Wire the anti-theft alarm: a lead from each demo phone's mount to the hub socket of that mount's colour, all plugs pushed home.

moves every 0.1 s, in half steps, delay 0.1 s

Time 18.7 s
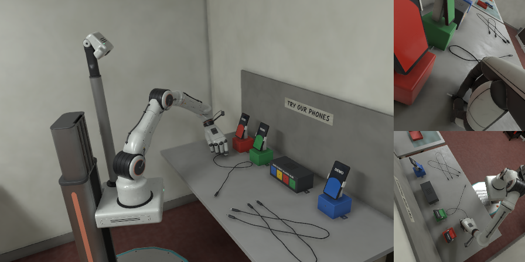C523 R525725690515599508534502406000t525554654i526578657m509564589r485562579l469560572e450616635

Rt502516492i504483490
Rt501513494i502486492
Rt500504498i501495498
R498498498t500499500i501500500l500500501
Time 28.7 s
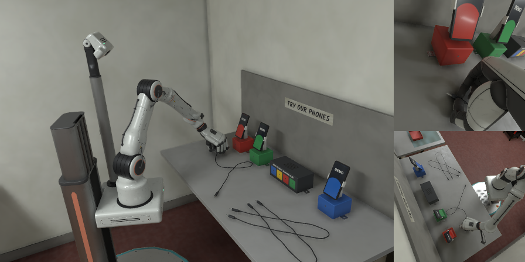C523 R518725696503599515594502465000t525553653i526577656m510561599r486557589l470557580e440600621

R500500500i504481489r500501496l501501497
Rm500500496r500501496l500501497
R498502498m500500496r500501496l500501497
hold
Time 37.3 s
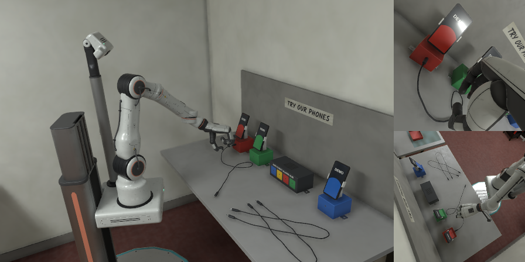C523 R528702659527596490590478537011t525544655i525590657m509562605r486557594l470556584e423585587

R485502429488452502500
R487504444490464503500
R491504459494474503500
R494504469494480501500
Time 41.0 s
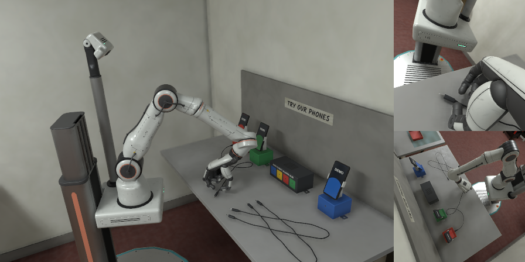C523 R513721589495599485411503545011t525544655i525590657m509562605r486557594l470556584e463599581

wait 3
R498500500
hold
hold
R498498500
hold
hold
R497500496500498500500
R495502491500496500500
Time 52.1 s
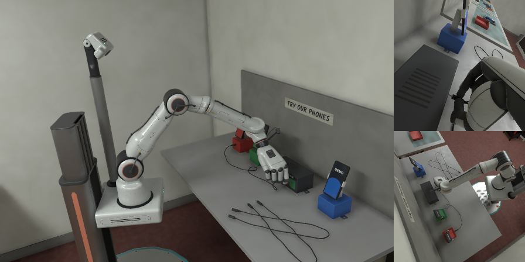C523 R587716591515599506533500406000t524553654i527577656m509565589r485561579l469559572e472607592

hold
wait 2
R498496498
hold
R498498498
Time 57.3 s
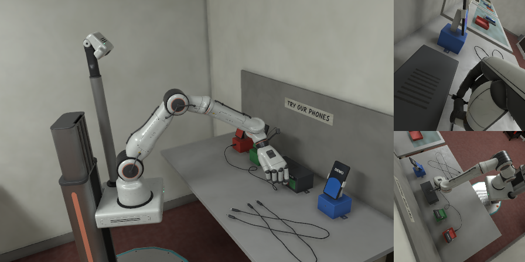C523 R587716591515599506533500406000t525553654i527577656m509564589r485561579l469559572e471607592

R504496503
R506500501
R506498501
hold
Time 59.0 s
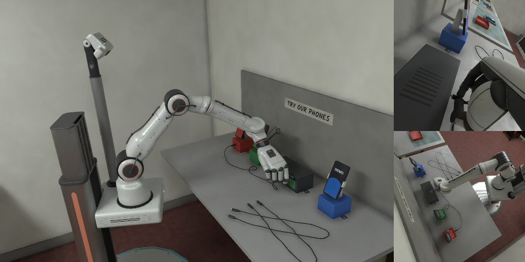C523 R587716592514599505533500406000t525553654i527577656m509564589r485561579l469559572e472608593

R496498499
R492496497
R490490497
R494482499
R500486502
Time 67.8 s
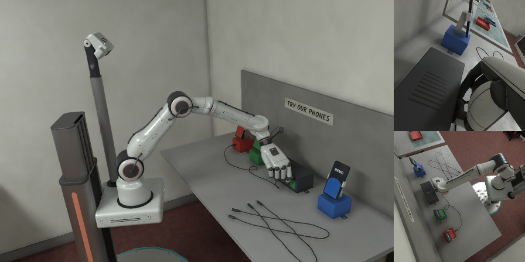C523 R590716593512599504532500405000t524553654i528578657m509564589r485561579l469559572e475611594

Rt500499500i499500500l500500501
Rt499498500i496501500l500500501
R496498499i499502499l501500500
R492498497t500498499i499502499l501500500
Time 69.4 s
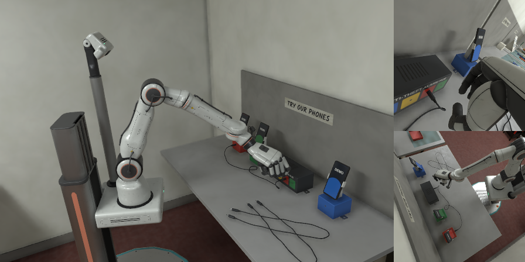C523 R579702580523597502584481449011t524543655i525590656m508561605r486557594l470556584e447591581

R473502458496450497500
R475504456498452500500
R475508456500452502500
R475510456502452502500
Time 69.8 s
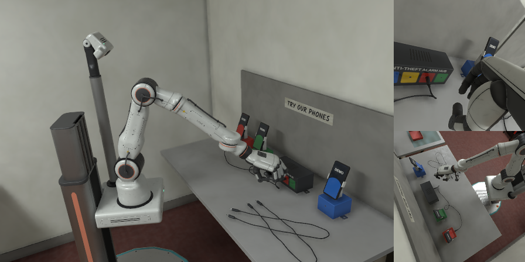C523 R574704572522597508597479484011t524543655i525590656m508561605r486557594l470556584e443589574

R475512458501450504500
R479512459499450506500
R481516461499448508500
R482516465499448508500
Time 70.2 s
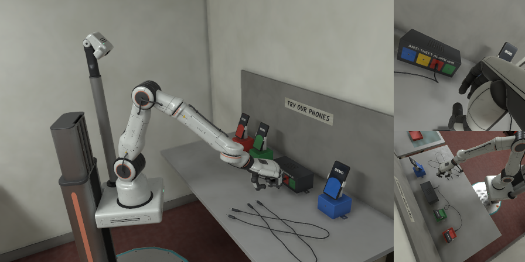C523 R569707564513598514596484522011t524543655i525590656m508561605r486557594l470556584e448591567

R484518470497448510500
R487518474497450510500
R489518478496450512500
R488520482494448511500
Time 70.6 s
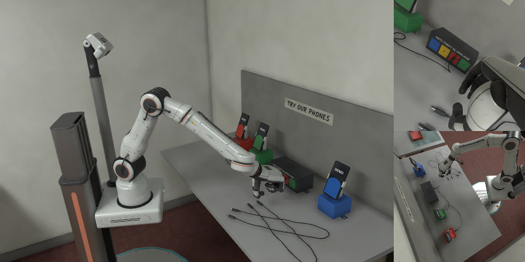C523 R565711558501599513581492558011t524543655i525590656m508561605r486557594l470556584e458598559

R489522489492452511500
R489528491494456513500
R488532496496466512500
R490534503499478510500
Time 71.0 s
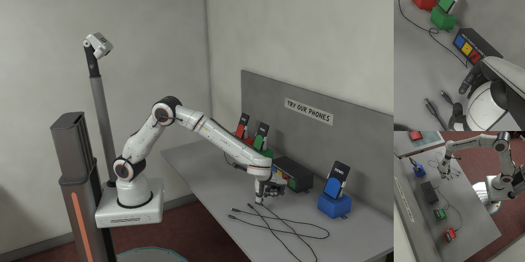C523 R562717556489599507558501581011t524543655i525590656m508561605r486557594l470556584e468606555

R493520505499488506500
hold
hold
hold
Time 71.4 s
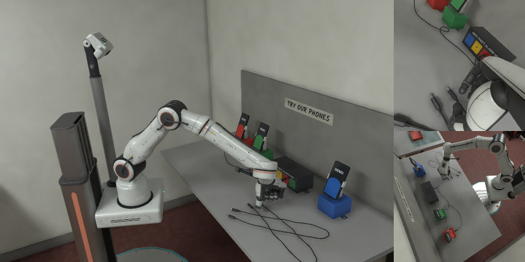C523 R561720557486599506554503584011t524543655i525590656m508561605r486557594l470556584e471608555

hold
hold
R500498502
hold
R500498502
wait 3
R497500504
R495502507500502500500
R495502509500504500500
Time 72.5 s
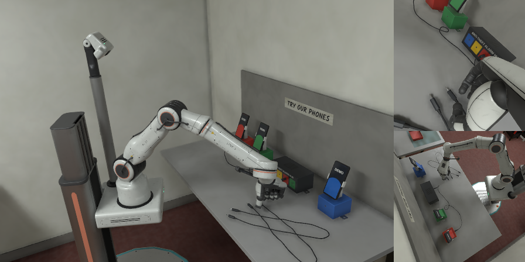C523 R561720557486599506554503584011t524543655i525590656m508561605r486557594l470556584e471608555

R495502509
R495504509500502500500
R497506508
R497506508500502500500
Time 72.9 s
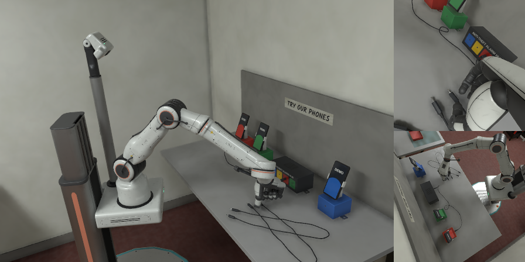C523 R560721559485599507556503583011t524543655i525590656m508561605r486557594l470556584e470608556

R497508508500502500500
R497508506
R498508502
R498510500
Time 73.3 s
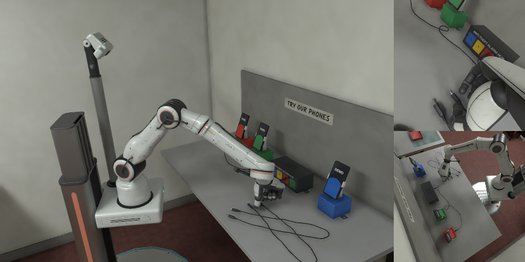C523 R560723561485599507557503582011t524543655i525590656m508561605r486557594l470556584e470608556

R498510500
R498510500
R498498500
hold
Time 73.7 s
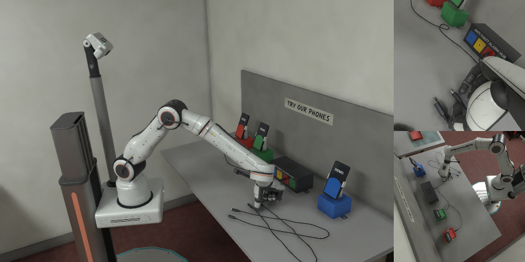C523 R560725561486599507557503582011t524543654i525590656m508561605r486557594l470556584e471608556

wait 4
Rt500502500i500498500
Rt500505500i500495500
hold
Ri500495500
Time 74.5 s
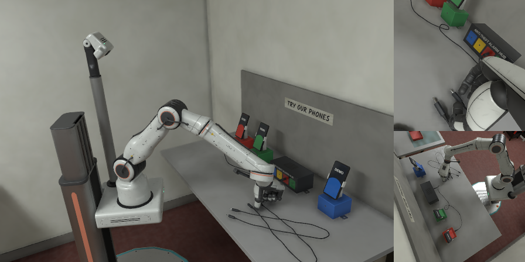C523 R560725561486599507557503582005t524547655i525587657m508561605r486557594l470556584e471608556

Rt500502500i500495500
Rt500502500i500495500
Rt500503500i500495500
Rt500503500i500495500
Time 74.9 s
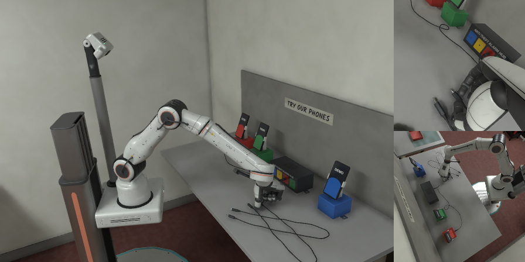C523 R560725561486599507557503582001t524549655i525583657m509561605r486557594l470556584e471608556

Rt500501499i500498499
Rt502509495i502491494m500500498r500500497l500500498
Rt503516491i504484490m500500495r500500496l501500496
Rt503519490i504482489r500500496l501501496
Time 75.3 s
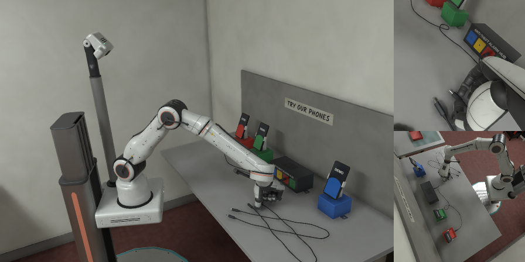C523 R560725560485599507557503582000t524553653i527579655m509561602r486557591l470556582e471608556

Rt503517492i502484491m500500495r500500496l501501496
Rt504518492i502483491m501500496r500500496l501501496
Rm500500496r500501496
R498500500t505519491i503482490m500500496r500501496l500501497
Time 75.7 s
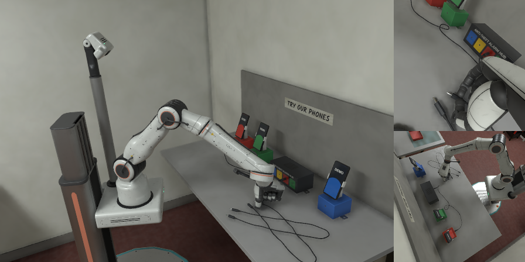C523 R560725560485599507557503582000t523554653i527578656m509561596r486557586l470557577e471608556

Rm500500496r500501496l500501497
Rm500500496r500501496l500501497
Rm500501497r500501497l500501497
hold
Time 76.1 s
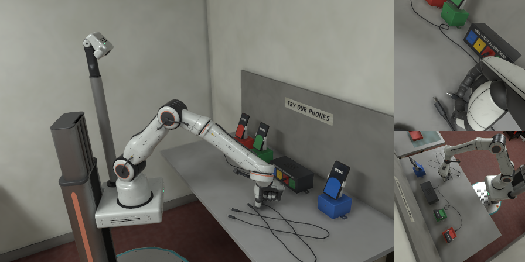C523 R560725560486599507557503582000t523554653i527578656m509562591r486558582l469558574e471608556

Rm500502498r499502498l500501499
hold
R497482504501508496500
R497462508501516494500
R496452514503530492500
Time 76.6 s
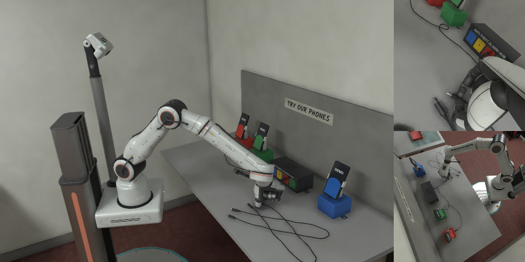C523 R560723561487599507560502580000t523554653i527578656m509564589r486560580l469559573e467605557

R495460520507544495500
R495468522509552495500
R495476524508554497500
R494482528508554497500
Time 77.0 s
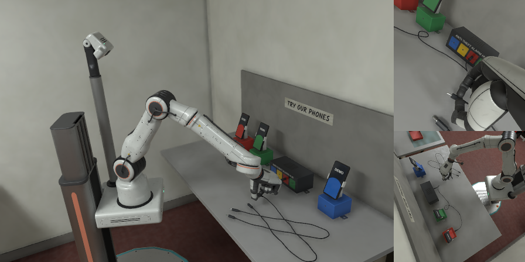C523 R560716565494599514580496560000t523554653i527578656m509564589r486560580l469559573e458598561

R494484529508554497500
R494484531508552497500
R495486538508554497500
R495490542506552499500
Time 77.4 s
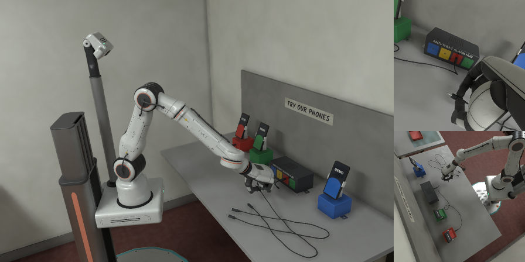C523 R559712572504597523598492517000t523554653i527578656m509564589r486560580l469559573e444590569

R494490546506554499500
R495490550506554499500t506519490r500501499
R495494552506552499500
R497496554506552499500
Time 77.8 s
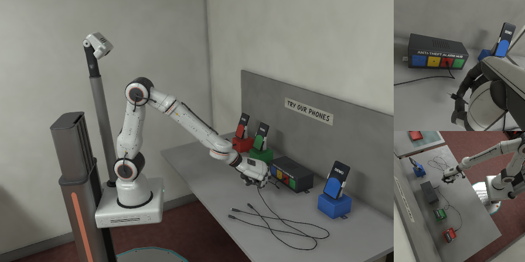C523 R559710582515596525597491476000t523554653i527578656m509564589r486560580l469559573e436587576

R497498552506552499500
R499500552506554501500
R501502551506552501500
R504504547506552503500
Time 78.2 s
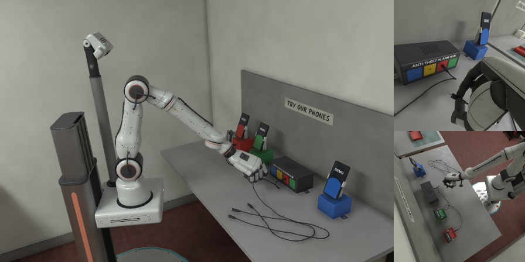C523 R559709593525594522579493439000t523554653i527578656m509564589r486561580l469559573e436587582

R506506543506552503500
R509508539506550503500
R513510538506548503500
R520516533506538503500
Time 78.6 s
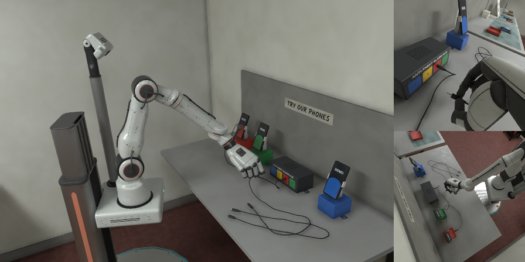C523 R560711602531594515549498413000t523554653i527578656m509564589r486561580l469559572e445590590

R525520527504526503500t507519490
R518514516502514502500
R507504505
hold
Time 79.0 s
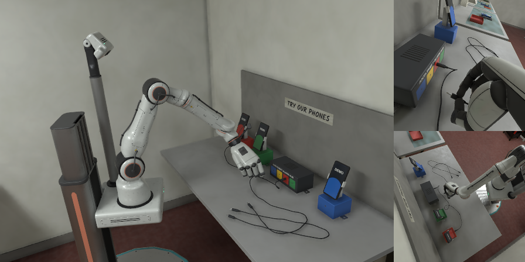C523 R564715607532594511532500405000t524554653i527578656m509564589r486561580l469559572e452594595

hold
R498498498500498498500
hold
R502498500500500502500
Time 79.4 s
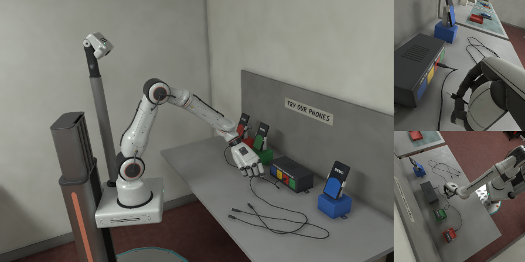C523 R564715607532594512533500406000t524554653i527578656m509564589r486561580l469559572e452594594

R513498506497498506500
R523500509495496509500
R532502514494494517500
R536502515491492521500
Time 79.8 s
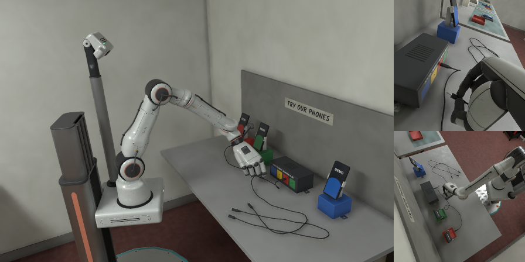C523 R567715609527596509535500406000t524554653i527578656m509564589r486561580l469559572e457598597

R536500515494492517500
R530498514497496510500
R523496509
R515498506
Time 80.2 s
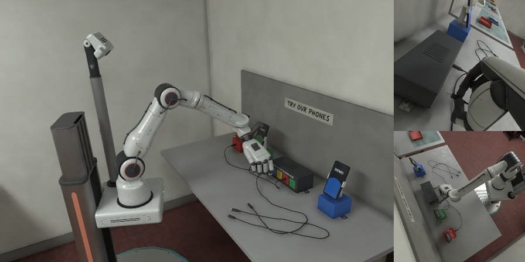C523 R574716612515599506539500408000t524554653i527578656m509564589r486561580l469559572e464603599

hold
R500498500
hold
hold
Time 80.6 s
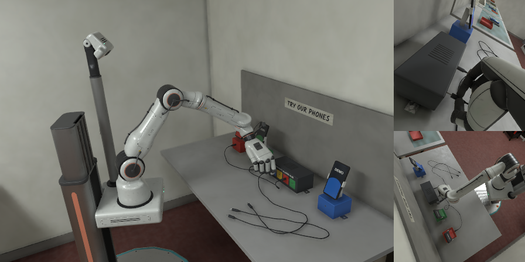C523 R576716613515599506539500408000t524554653i527578656m509564589r486561580l469559572e465604600

hold
Rt508519490
R499498496
hold
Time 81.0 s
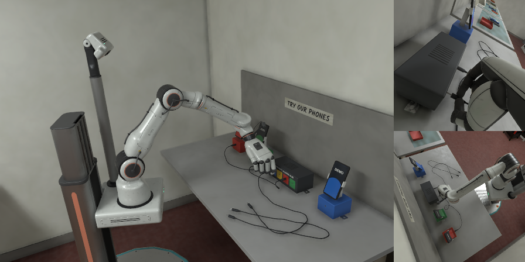C523 R576716613515599506539500408000t525553653i527578656m509564589r486561580l469559572e465603600

hold
hold
hold
hold
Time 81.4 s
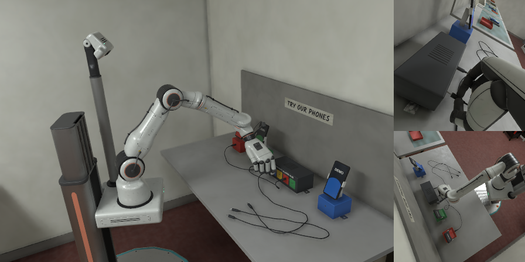C523 R576716613515599506539500408000t525553654i527578656m509564589r486561580l469559572e465603600

hold
hold
R498498502
R497498506
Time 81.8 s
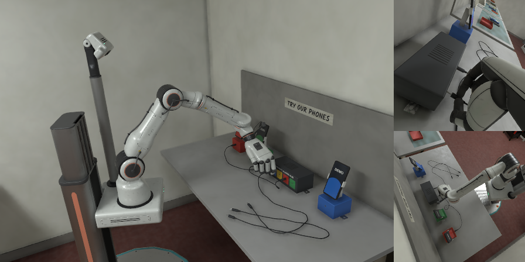C523 R576716613515599506539500408000t525553654i527578656m509564589r486561580l469559572e465603600

R501498506
R505498505
R506498503
R508498501
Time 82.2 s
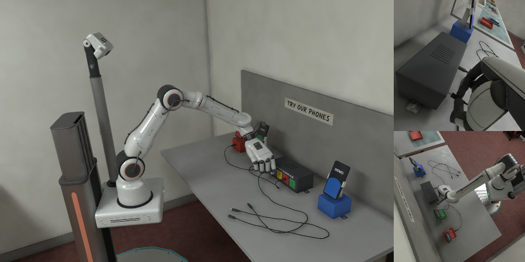C523 R576716614515599506539500408000t525553654i527578656m509564589r486561580l469559572e466604600

hold
R502496500
hold
hold
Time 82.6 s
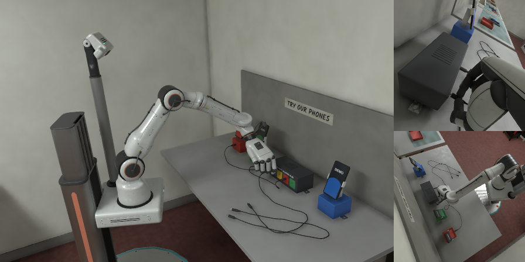C523 R577716614515599506539500408000t525553654i527578656m509564589r486561580l469559572e466605601

R506496501
R510496503
hold
hold
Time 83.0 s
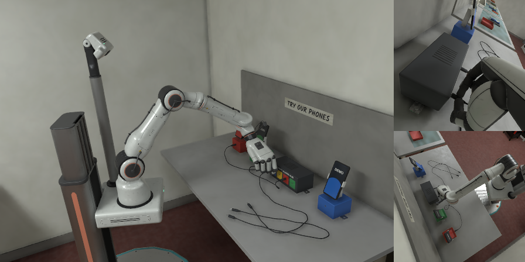C523 R578716615515599506539500408000t525553654i527578656m509564589r486561580l469559572e467605601

hold
hold
R506496503500502500500
R511496506500506500500
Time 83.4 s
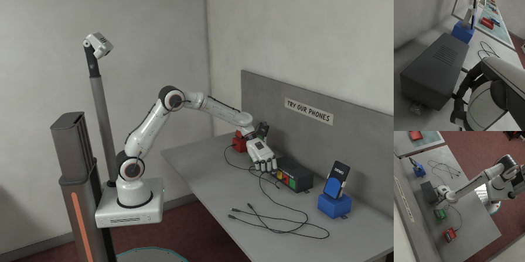C523 R578716615515599506538500408000t525553654i527578656m509564589r486561580l469559572e467606601

R513496506500508500500
R515496508500508500500
R519494509t503519491i503482489
R521494509
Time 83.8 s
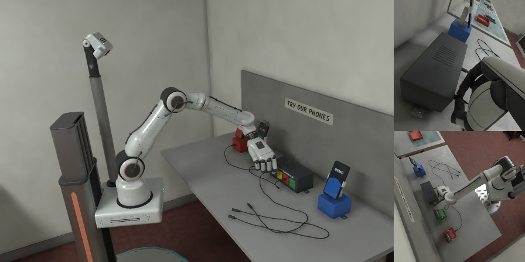C523 R579716615516599505533500406000t523554653i527578656m509564589r486561580l469559572e469608602

hold
R509496507
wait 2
R503496504
R500496502
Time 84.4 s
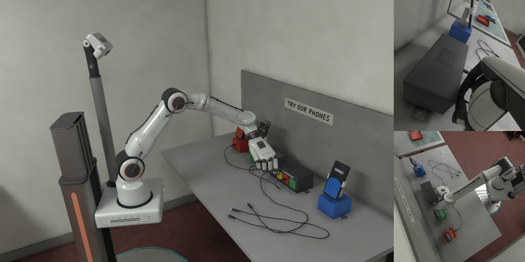C523 R580716616515599505533500405000t522555653i526579657m509564589r486561580l469559572e469608602

R496496499
R492496499
hold
hold
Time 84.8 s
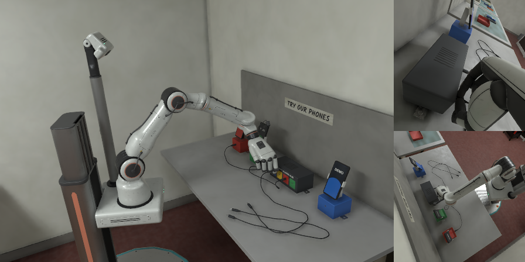C523 R579716615516599506533500406000t523555654i526579657m509564589r486561580l469559572e469607602

R498498500t503514493i503485491
Rt501505498i501495498
Rt500499500i500501500
Rt500499500
R494498499t500498500i499502500
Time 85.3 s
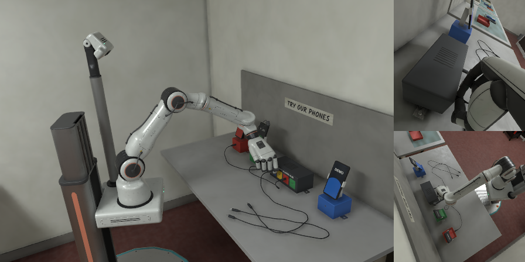C523 R579715615515599505533500406000t523554654i526580657m509564589r486561580l469559572e469608602

R492498497t500497500i499502500
R491500495t500494500i499506499m500499502r500499502l500499502
R489496494t501492500i499509499m500499508r500496504l500500504
R487474490500502498500m500497510r500498508l500499505
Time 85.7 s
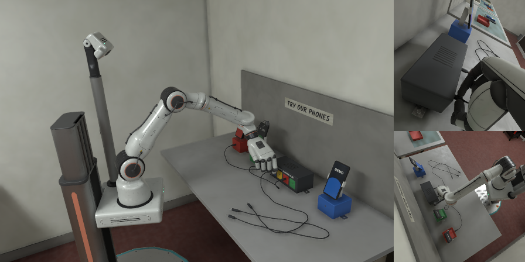C523 R578716615515599505533500406004t523549654i525585657m509563591r486560581l469559574e468606602

R484452484501500496500i500503500m500499510r500499505l501497508
R467436459499490494500m500500508r500500504
R452432437495478493500i500499500r500500503l501499503
R451444429491464493500r500500503l501500502
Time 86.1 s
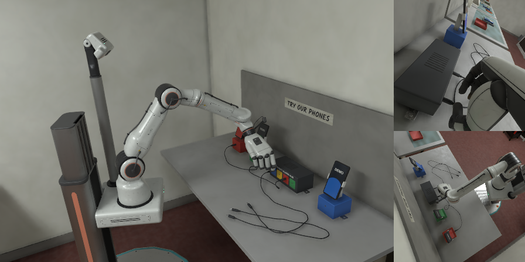C523 R573705609519598505538498408011t524544654i525590656m509561603r486558588l469556582e456596595

R458464436487454494500m500500501r500500503l501500502
R461480440485450494500m500500501r500500503
R463484441487448492500r500500503l500499501
R460488434487448494500
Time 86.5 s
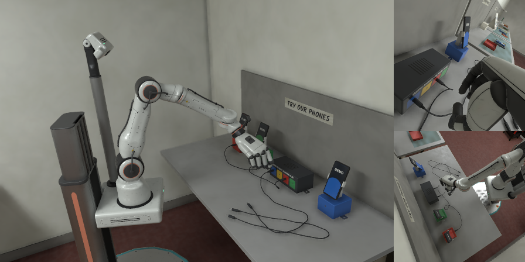C523 R565698595522597503567487427011t524544654i525590656m509561605r486558592l470556584e437587584

R459490430489450494500
R457496428488452496500
R459500428490456499500
R472500452494472499500
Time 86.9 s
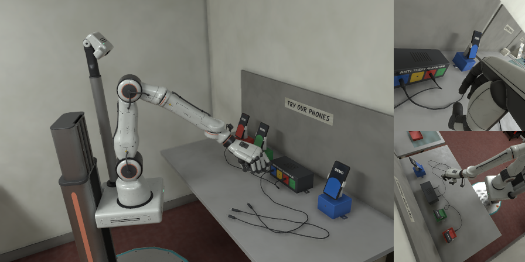C523 R557697580524597503589480459011t524544654i525590656m509561605r486558593l469555584e423584578

R485500476498486500500
R493500489498494500500
R495500489498496500500
R493500489498494500500
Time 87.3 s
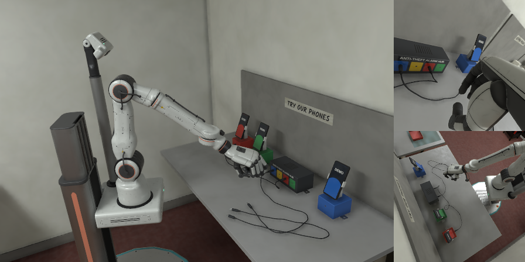C523 R554697574523597504593479470011t524544654i525590656m509561605r486558593l469555584e420584577

R494500487500494500500
R494500487500494500500
R493500489498494502500
R493500489498494502500
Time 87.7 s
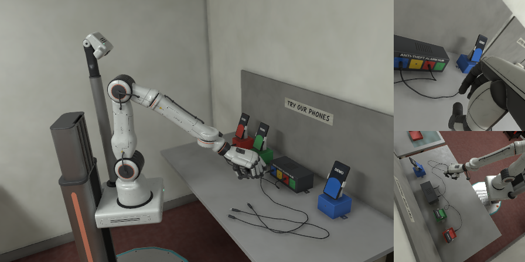C523 R552697572523597504594479474011t524544654i525590656m509561605r486558593l469555584e419584577

R493500489498494500500
R496500487498494500500
R496498487500494500500
R493502489500494500500
